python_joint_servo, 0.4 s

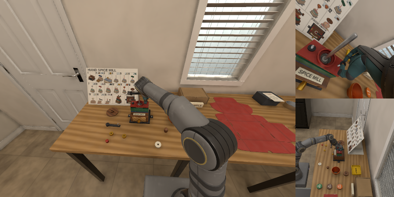R joints -17 14 16 86 -34 56 55, 515 203 150, 0 0 -100, 98 -17 0, 5, tips 14 25 91, 15 50 91, 6 36 55. Torso joints 447. Base. Camera 25 165 571, 78 5 -63, 6 -100 0
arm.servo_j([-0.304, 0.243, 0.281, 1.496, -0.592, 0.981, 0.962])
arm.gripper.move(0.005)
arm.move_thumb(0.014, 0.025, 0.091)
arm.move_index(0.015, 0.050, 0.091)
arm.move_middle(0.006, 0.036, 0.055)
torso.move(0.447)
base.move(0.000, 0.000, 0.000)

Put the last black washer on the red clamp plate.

arm.servo_j([-0.294, 0.249, 0.281, 1.490, -0.576, 0.970, 0.944])
arm.gripper.move(0.000)
arm.move_thumb(0.015, 0.029, 0.089)
arm.move_index(0.015, 0.048, 0.090)
